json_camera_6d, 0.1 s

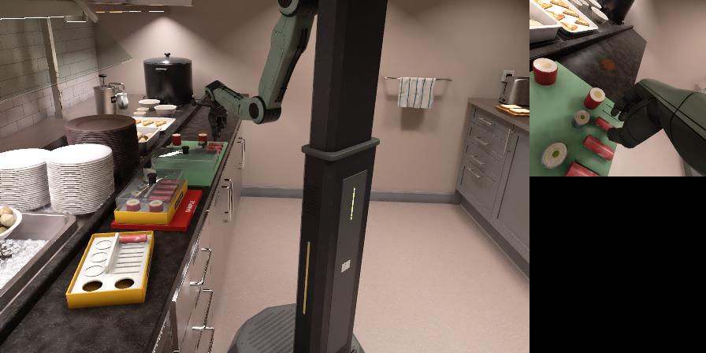R -231 -194 1956, -2 93 36, 3 -36 93, 25, tips 20 34 149, 31 78 150, 8 78 150, -13 49 80. Base. Camera 1510, 2 -93 -37
{"arm": {"position": [-0.231, -0.194, 1.956], "rotation": [-0.999, -0.030, 0.017, 0.026, -0.360, 0.933], "gripper": 0.025, "thumb": [0.020, 0.034, 0.149], "index": [0.031, 0.078, 0.150], "middle": [0.008, 0.078, 0.150], "ring": [-0.013, 0.049, 0.080]}, "base": [0.000, 0.000, 0.000]}

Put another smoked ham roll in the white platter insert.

{"arm": {"position": [-0.230, -0.194, 1.958], "rotation": [-0.999, -0.032, 0.027, 0.037, -0.371, 0.928], "gripper": 0.025, "thumb": [0.020, 0.034, 0.149], "index": [0.031, 0.079, 0.150], "middle": [0.008, 0.078, 0.150], "ring": [-0.013, 0.049, 0.079]}, "base": [0.000, 0.000, 0.000]}
